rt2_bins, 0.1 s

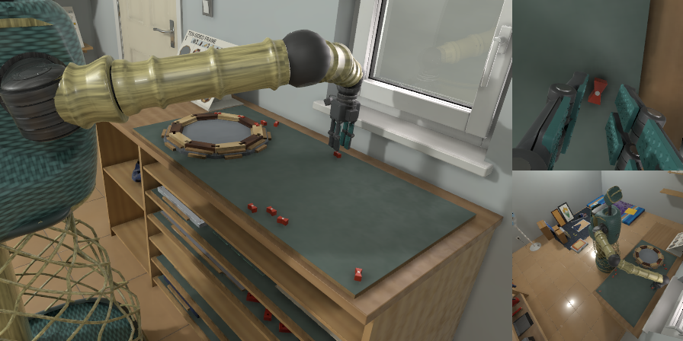R 938 -188 65, 0 0 -100, 99 -16 0, 30. Base. Camera -25 -1106 625, 50 73 -46, 84 -54 5

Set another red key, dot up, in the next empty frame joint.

0 128 128 128 128 128 128 187 128 128 128
